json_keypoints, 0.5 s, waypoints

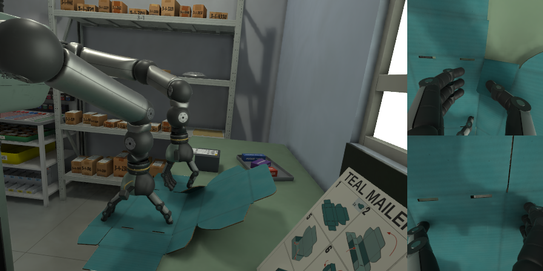R 517 -77 805, 1 0 -100, -100 1 -1, 126, tips 0 -92 134, 23 90 136, 0 90 136, -23 90 136. L 610 83 855, 9 0 -100, 100 -2 9, 40, tips 0 29 145, 23 -28 147, 0 -28 147, -23 -28 147. Base. Camera 737 -710 1218, -8 97 -23, 99 9 7
{"right": {"points": [516.7, -77.5, 924.9, 590.4, -77.8, 805.3, 444.3, -77.1, 804.5], "thumb": [0.0, -92.0, 133.9], "index": [23.0, 89.8, 136.1], "middle": [0.0, 90.0, 136.3], "ring": [-23.0, 89.8, 136.1]}, "left": {"points": [599.9, 83.1, 974.6, 640.2, 81.9, 857.7, 580.7, 83.2, 852.4], "thumb": [0.0, 29.3, 145.1], "index": [23.0, -28.1, 146.8], "middle": [0.0, -28.1, 146.8], "ring": [-23.0, -28.1, 146.8]}, "base": [0.0, 0.0, 0.000]}

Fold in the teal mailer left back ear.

{"right": {"points": [474.0, -78.7, 952.5, 561.6, -80.8, 842.7, 416.7, -79.8, 824.3], "thumb": [0.0, -92.6, 133.4], "index": [23.0, 90.9, 135.0], "middle": [0.0, 91.6, 135.6], "ring": [-23.0, 91.1, 135.4]}, "left": {"points": [596.3, 43.4, 977.0, 635.3, 42.0, 859.8, 577.2, 43.2, 855.0], "thumb": [0.0, 28.2, 144.9], "index": [23.0, -28.0, 147.0], "middle": [0.0, -28.0, 147.0], "ring": [-23.0, -28.0, 147.0]}, "base": [0.0, 0.4, 0.000]}
